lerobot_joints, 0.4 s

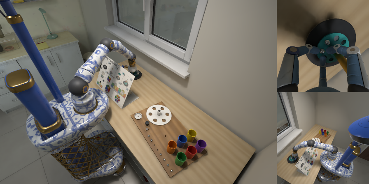R joints -26 62 -10 75 29 34 -15, 626 233 767, 15 19 -97, 96 22 18, 21, tips 0 -18 132, 16 9 132, -16 9 132. Torso joints 537. Base. Camera -57 -713 1675, 45 56 -70, 78 -62 0
{"j1.pos": -25.6, "j2.pos": 62.4, "j3.pos": -10.4, "j4.pos": 75.1, "j5.pos": 29.4, "j6.pos": 34.3, "j7.pos": -15.2, "grip.pos": 15, "thumb_x.pos": 0.0, "thumb_y.pos": -18.2, "thumb_z.pos": 132.2, "index_x.pos": 16.2, "index_y.pos": 9.4, "index_z.pos": 132.4, "middle_x.pos": -15.7, "middle_y.pos": 9.1, "middle_z.pos": 132.3, "t1.pos": 536.5, "forward.pos": 0.0, "left.pos": 0.0, "turn_left.pos": 0.0}

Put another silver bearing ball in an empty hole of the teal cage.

{"j1.pos": -23.1, "j2.pos": 56.2, "j3.pos": -9.8, "j4.pos": 83.4, "j5.pos": 29.0, "j6.pos": 33.1, "j7.pos": -18.1, "grip.pos": 18, "thumb_x.pos": 0.0, "thumb_y.pos": -20.5, "thumb_z.pos": 132.7, "index_x.pos": 18.3, "index_y.pos": 10.5, "index_z.pos": 132.4, "middle_x.pos": -18.0, "middle_y.pos": 10.1, "middle_z.pos": 132.3, "t1.pos": 536.5, "forward.pos": 0.1, "left.pos": -0.1, "turn_left.pos": 0.0}
